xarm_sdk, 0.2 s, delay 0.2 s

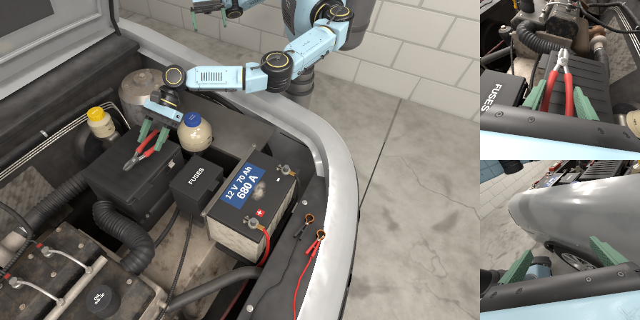R 415 -64 950, 5 84 -55, 100 -9 -5, 110. L 707 473 893, 56 57 -60, 71 -70 0, 53. Camera 585 1103 1550, -15 -60 -79, -97 25 0
right.set_servo_cartesian([414.7, -63.8, 950.3, -174.9, -56.8, 80.8])
right.set_gripper_position(850)
left.set_servo_cartesian([707.5, 472.9, 893.1, -179.7, -52.9, 45.1])
left.set_gripper_position(412)

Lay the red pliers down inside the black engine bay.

right.set_servo_cartesian([414.3, -63.6, 950.5, -175.1, -56.8, 80.9])
left.set_servo_cartesian([673.6, 560.2, 898.4, -179.8, -52.8, 46.6])
left.set_gripper_position(335)
